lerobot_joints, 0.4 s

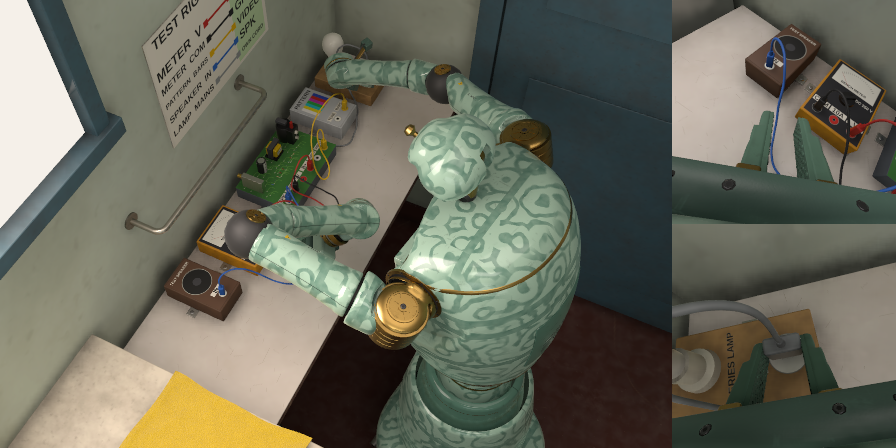R joints 85 30 -89 44 71 -100 -45, 665 -470 74, 12 -70 -71, -99 -17 0, 33. L joints 116 13 -122 132 113 -136 29, 434 154 158, 61 48 -63, 62 -79 1, 22. Torso joints 257. Base. Camera -267 835 1684, 36 -44 -82, -80 -60 -3
{"right_j1.pos": 85.3, "right_j2.pos": 29.7, "right_j3.pos": -89.2, "right_j4.pos": 44.5, "right_j5.pos": 71.2, "right_j6.pos": -100.2, "right_j7.pos": -44.7, "right_grip.pos": 30, "left_j1.pos": 115.6, "left_j2.pos": 13.1, "left_j3.pos": -121.5, "left_j4.pos": 132.0, "left_j5.pos": 112.8, "left_j6.pos": -136.0, "left_j7.pos": 29.2, "left_grip.pos": 20, "t1.pos": 257.3, "forward.pos": 0.0, "left.pos": 0.0, "turn_left.pos": 0.0}

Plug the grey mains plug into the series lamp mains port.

{"right_j1.pos": 84.4, "right_j2.pos": 29.1, "right_j3.pos": -88.9, "right_j4.pos": 42.7, "right_j5.pos": 70.9, "right_j6.pos": -97.9, "right_j7.pos": -46.0, "right_grip.pos": 21, "left_j1.pos": 115.6, "left_j2.pos": 13.1, "left_j3.pos": -121.4, "left_j4.pos": 131.8, "left_j5.pos": 112.7, "left_j6.pos": -136.1, "left_j7.pos": 29.1, "left_grip.pos": 20, "t1.pos": 257.1, "forward.pos": -0.1, "left.pos": 0.0, "turn_left.pos": 0.0}
